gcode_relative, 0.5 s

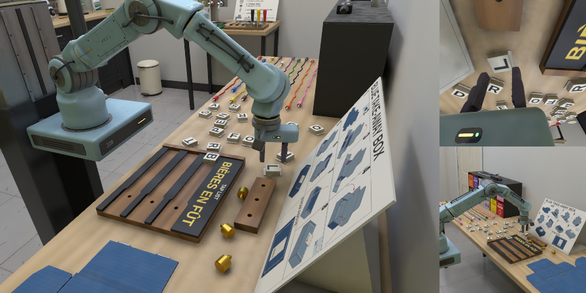R 700 -57 45, -1 0 -100, -96 -29 1, 42. Base. Camera 868 -736 473, -34 80 -49, 93 38 -4

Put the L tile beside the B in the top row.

G91 G1 X2.0 Y-4.8 Z-22.0 A0.5 B-0.2 C-0.5 S41.8
